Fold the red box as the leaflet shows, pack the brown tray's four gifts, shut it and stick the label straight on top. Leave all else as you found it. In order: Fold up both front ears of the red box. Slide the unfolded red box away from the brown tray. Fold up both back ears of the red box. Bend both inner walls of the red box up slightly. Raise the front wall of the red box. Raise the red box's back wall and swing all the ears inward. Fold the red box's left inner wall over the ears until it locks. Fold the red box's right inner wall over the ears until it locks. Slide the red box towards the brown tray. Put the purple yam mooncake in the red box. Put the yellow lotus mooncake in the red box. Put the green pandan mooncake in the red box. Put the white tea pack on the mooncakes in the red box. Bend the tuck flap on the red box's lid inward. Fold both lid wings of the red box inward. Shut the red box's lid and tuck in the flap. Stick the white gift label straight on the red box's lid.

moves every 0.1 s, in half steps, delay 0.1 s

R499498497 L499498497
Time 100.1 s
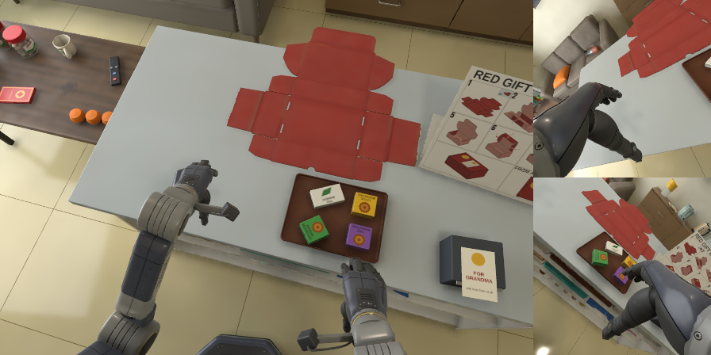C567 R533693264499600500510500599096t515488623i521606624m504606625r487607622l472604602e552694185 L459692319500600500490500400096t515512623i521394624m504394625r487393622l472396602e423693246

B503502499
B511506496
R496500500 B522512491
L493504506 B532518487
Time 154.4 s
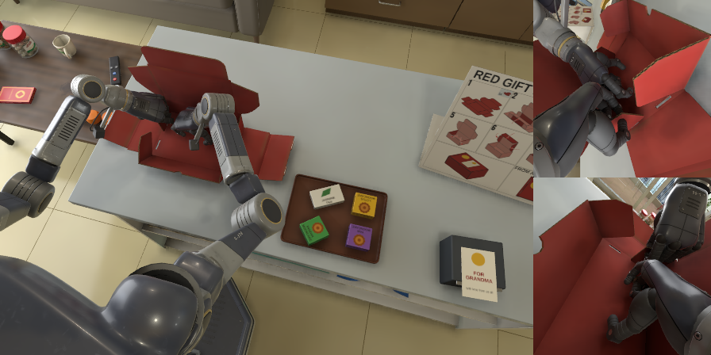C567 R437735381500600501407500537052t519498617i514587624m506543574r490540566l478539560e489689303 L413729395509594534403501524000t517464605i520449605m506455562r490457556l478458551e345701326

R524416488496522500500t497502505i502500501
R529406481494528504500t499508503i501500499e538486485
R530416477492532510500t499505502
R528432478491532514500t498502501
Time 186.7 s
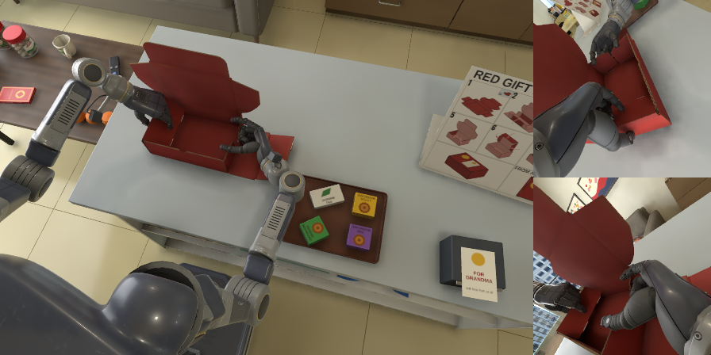C567 R466721375405513528528500596051t523502625i521592626m506544573r490541565l479540558e480713264 L413723386499600500401499512025t515481624i515426625m506456572r490460564l479461558e346695334

L497506501502506511500t500494499i500507499
L497506501502504511500t500493499i500507499r500499499
L499506502501504509500t500492499i501508499
L497504501501504509500t500492499i501509498m500500499l500500499
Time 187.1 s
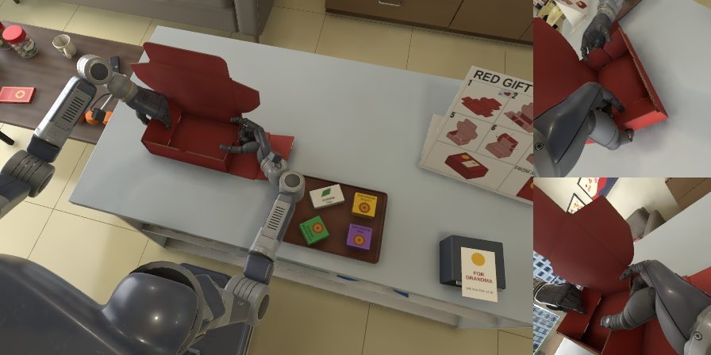C567 R466721375405513528528500596051t523502625i521592626m506544573r490541565l479540558e480713264 L412724387490599501402490516019t516477624i515430625m506456570r490459562l479460557e348693337

L497504503503504510500t500491499i501510498r500500499
L497504503503504510500t500490498i501511498m500500499
L499504502503504510500t500490498i501511498m500500499r500500499l500499499
L499504502501502509500t499490498i501511497m500500499r500499499
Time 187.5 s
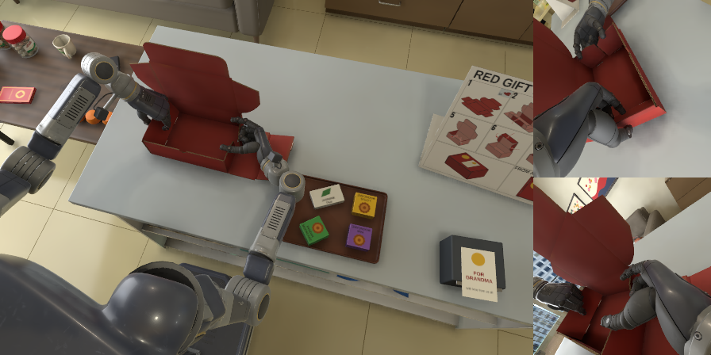C567 R466721375405513528528500596051t523502625i521592626m506544573r490541565l479540558e480713264 L411725387483598504403482519010t516471623i516436624m506456569r490459562l478460556e349691338

L499504502501502509500t500489497i502512496m500500499r500499498
Lt500488497i502514496m500500499l501500499
L497504501501500503500t500487497i502515496m500500499
Lt500486496i502516495m500500499l500500499
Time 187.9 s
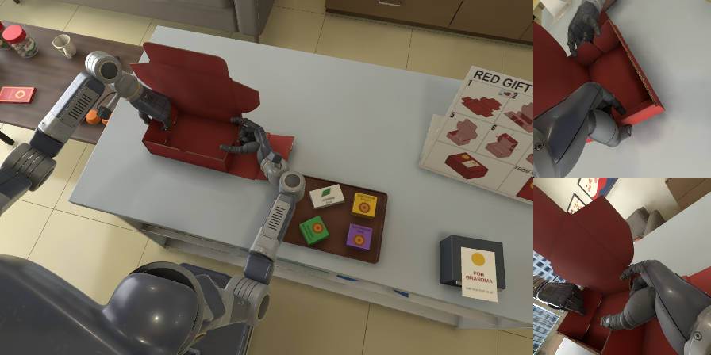C567 R466721375405513528528500596051t523502625i521592626m506544573r490541565l479540558e480713264 L411725387479598504404478520008t516469623i516437624m506456568r490458560l479460555e349690339

Lt500484495i502518494r499500499
Lt500483494i503519493m500499499l500500499
L499502502t501482494i504520493m500499499
Lt501481494i504521492m500500499r500499499
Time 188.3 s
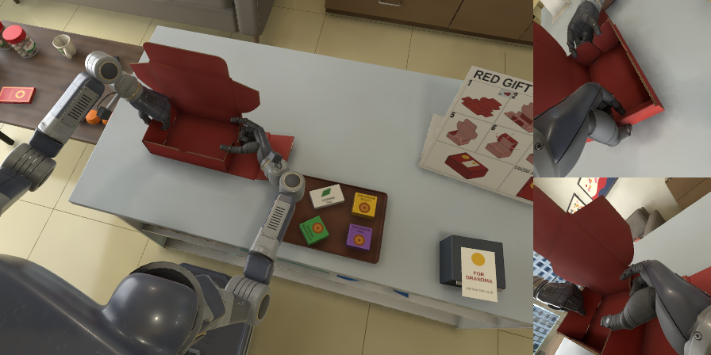C567 R466721375405513528528500596051t523502625i521592626m506544573r490541565l479540558e480713264 L411725387478598505404478520007t516468623i516438624m506456566r490458559l478460554e349690339

hold
Lt501479493i503523491m500500499r500499499l500499499
L496500500497500490500t501478492i503524490m500499498r500500499
L492496499494502476500t501477491i502525489r500500498l500499498
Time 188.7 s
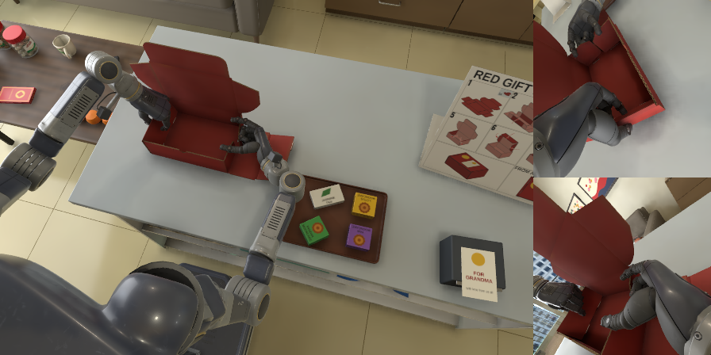C567 R466721375405513528528500596051t523502625i521592626m506544573r490541565l479540558e480713264 L411725388481598504404481519005t517467623i521439625m507455565r490458558l478459553e349691339

L490496498492502469500t500479492i499523490m500500498
L490496498494500466500m500500499r500499499
L493498502493500463500t503481493
L494500500493500463500
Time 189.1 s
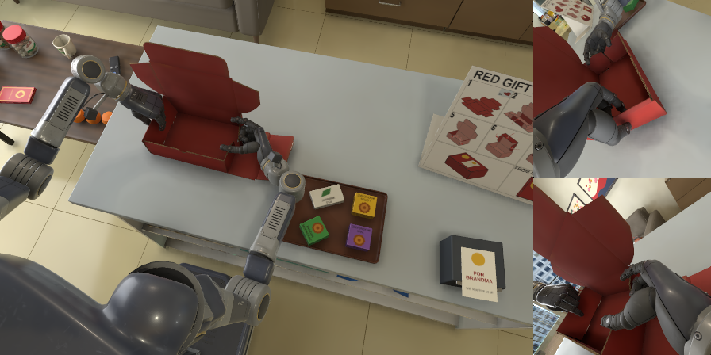C567 R466721375405513528528500596051t523502625i521592626m506544573r490541565l479540558e480713264 L410725387503600500402503520004t516466623i520439625m507455563r490457556l478458551e346694335

L496502500492500465500t503482494i499521491
L496506500492500465500t503482493r500500499
L496508500493500463500i501519492
L497510503493500463500t505481493
